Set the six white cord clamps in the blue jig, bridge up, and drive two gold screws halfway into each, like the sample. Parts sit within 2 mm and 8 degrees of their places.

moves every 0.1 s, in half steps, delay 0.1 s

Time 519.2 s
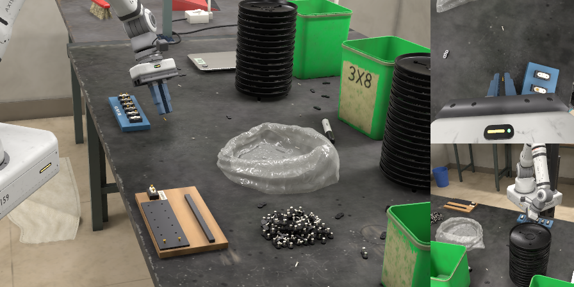C524 R474647627532586461422500438010e413530602

R500514500
R500514500
R500512500
R500510500
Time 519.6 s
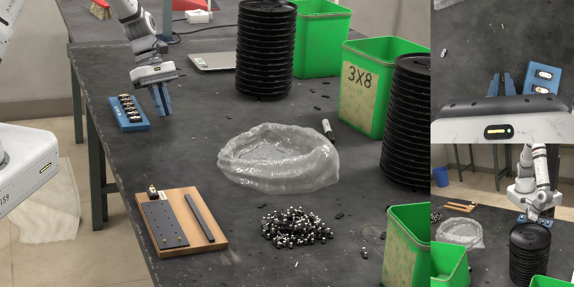C524 R474649627531586461421500438010e414531603

R500508500
hold
R498502499
hold
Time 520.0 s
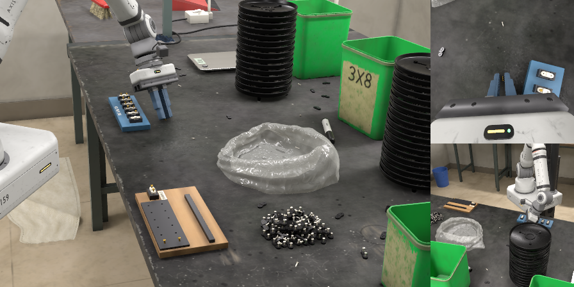C524 R474650628532586461422501438010e414531603

hold
hold
R500500500499500502497
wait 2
R498500499
R498500499500500500497
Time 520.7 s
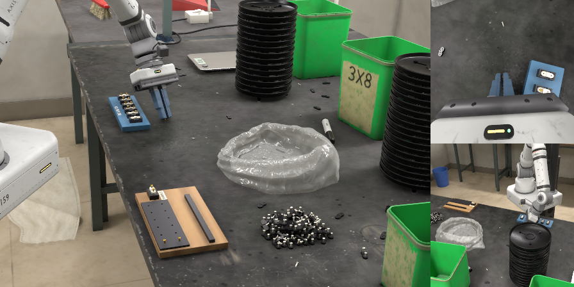C524 R474650628531586460422500438005e414531603

hold
hold
R500500500502500501509
hold
